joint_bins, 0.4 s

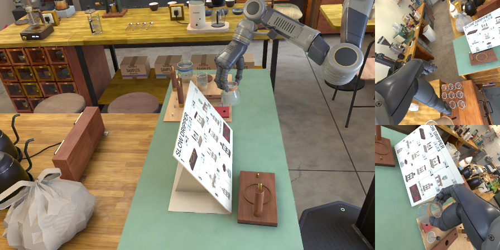R joints -42 57 77 104 -24 -96 -67, 511 -207 1086, 0 0 -100, 93 37 0, 34, tips 15 22 124, 24 72 125, 6 71 125, -10 43 56, -22 42 51. L joints 92 94 -42 110 98 -98 21, 362 370 1349, 0 0 -100, -100 0 0, 96, tips 15 12 123, 21 -106 124, 4 -106 125, -13 -107 122, -28 -104 102. Torso joints 737. Base. Camera 827 661 1613, -14 -79 -60, -97 24 -8

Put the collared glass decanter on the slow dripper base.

76 128 128 118 111 168 178 52 128 128 128 128 128 128 128 128 128 128 128 128 128 128 128 128 128 128 128 128 128 128 255 128 128 128 128 128 128 128 128 128 128 128 128 128 128 128 129 128 128 128
